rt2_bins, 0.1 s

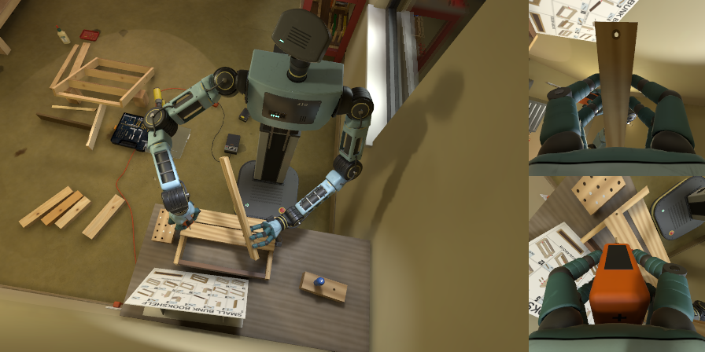R 512 -321 302, 2 1 -100, -82 57 -1, 34, tips 18 -24 130, 19 26 131, -19 24 131, -19 -23 130. L 542 -67 254, 63 -75 23, 35 53 77, 30, tips 18 22 130, 19 -25 131, -19 -25 131, -19 21 130. Base. Camera 795 -77 1441, -41 2 -91, -13 99 8

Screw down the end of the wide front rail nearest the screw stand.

0 126 118 122 129 128 142 211 128 128 128 128 128 127 128 128 128 128 128 128 141 138 127 139 135 136 219 128 128 128 128 128 128 128 128 128 128 128 128 128 128 128
